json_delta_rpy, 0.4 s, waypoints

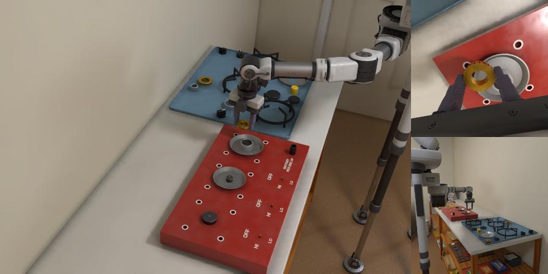R 660 482 121, 0 0 -100, -98 18 0, 47. Base. Camera 316 1848 1164, 26 -74 -62, -93 -36 4

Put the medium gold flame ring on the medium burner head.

{"arm": {"position": {"x": -29.1, "y": 48.3, "z": -9.8}, "rotation": {"roll": 0.2, "pitch": 0.0, "yaw": 0.0}, "grip": 0.40}, "base": {"forward": -0.2, "left": 0.0, "turn_left": 0.0}}
